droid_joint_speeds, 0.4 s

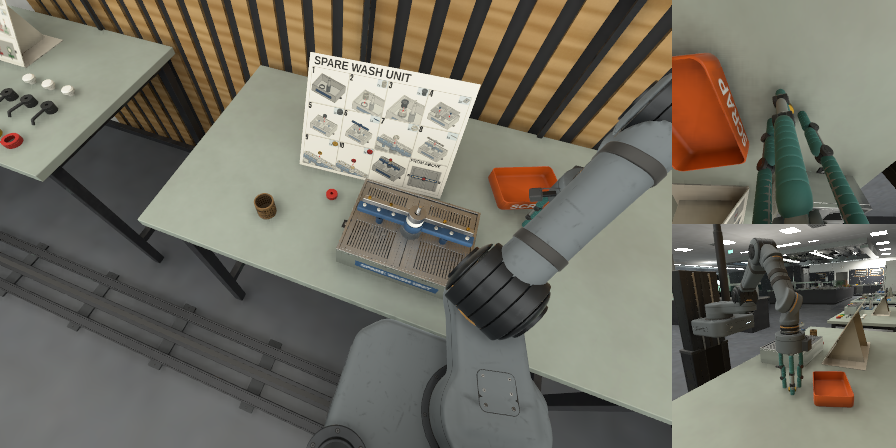R joints -13 42 48 98 -10 39 -9, 562 -157 837, 0 0 -100, -50 -86 0, 46. Torso joints 763. Base. Camera 2 192 1580, 46 17 -87, 35 -94 0

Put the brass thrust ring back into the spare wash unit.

[0.00, 0.00, 0.01, 0.00, 0.00, -0.01, 0.00, 0.95, 0.000, 0.000, 0.000, 0.000]
